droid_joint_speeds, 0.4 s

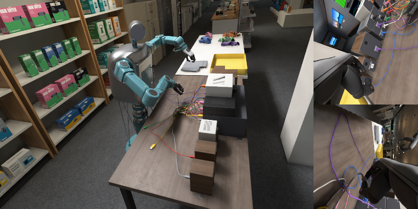R joints 69 30 -93 124 19 -56 4, 424 17 90, 63 0 -78, 0 100 0, 1, tips 17 35 107, 18 57 109, 7 45 62. L joints 92 92 -80 131 70 -60 12, 429 376 228, 13 24 -96, -89 46 0, 9, tips 18 -30 106, 18 -64 108, 6 -43 74. Torso joints 301. Base. Camera 742 -1279 830, -34 78 -52, 94 33 -12

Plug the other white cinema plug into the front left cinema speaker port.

[0.00, -0.01, 0.00, -0.01, 0.00, -0.01, 0.00, 1.00, 0.000, 0.000, 0.000, 0.000, 0.000, 0.000, 0.000, 0.000, 0.000, -0.01, 0.01, 0.00, -0.01, 0.00, 0.02, -0.01, 0.91, 0.000, 0.000, 0.000, 0.000, 0.000, 0.000, 0.000, 0.000, 0.000, 0.000, 0.001, 0.067, 0.000]
